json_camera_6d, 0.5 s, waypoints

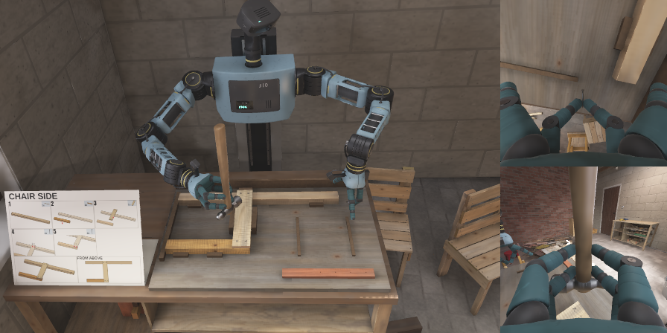R -71 93 1261, 78 34 -53, -63 50 -60, 16, tips 19 -16 130, 19 16 131, -19 17 131, -19 -17 130. L 331 115 1441, -3 80 60, -15 -60 79, 112, tips 19 92 115, 19 -92 115, -19 -9 132, -19 7 132. Base. Camera 1083, -6 -79 -61
{"right": {"position": [-0.071, 0.093, 1.261], "rotation": [-0.056, -0.799, -0.599, -0.626, 0.496, -0.602], "gripper": 0.016, "thumb": [0.019, -0.016, 0.130], "index": [0.019, 0.016, 0.131], "middle": [-0.019, 0.017, 0.131], "ring": [-0.019, -0.017, 0.130]}, "left": {"position": [0.331, 0.115, 1.441], "rotation": [-0.988, 0.066, -0.136, -0.149, -0.598, 0.788], "gripper": 0.112, "thumb": [0.019, 0.092, 0.115], "index": [0.019, -0.092, 0.115], "middle": [-0.019, -0.009, 0.132], "ring": [-0.019, 0.007, 0.132]}, "base": [0.000, 0.000, 0.000]}

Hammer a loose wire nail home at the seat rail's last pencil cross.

{"right": {"position": [-0.072, 0.092, 1.261], "rotation": [-0.056, -0.789, -0.611, -0.625, 0.505, -0.595], "gripper": 0.002, "thumb": [0.019, 0.008, 0.118], "index": [0.018, -0.021, 0.107], "middle": [-0.020, -0.020, 0.107], "ring": [-0.020, 0.020, 0.107]}, "left": {"position": [0.277, 0.092, 1.435], "rotation": [-0.936, 0.039, -0.350, -0.310, -0.565, 0.765], "gripper": 0.112, "thumb": [0.019, 0.092, 0.115], "index": [0.019, -0.091, 0.115], "middle": [-0.019, -0.008, 0.132], "ring": [-0.019, 0.006, 0.131]}, "base": [0.000, 0.000, 0.000]}
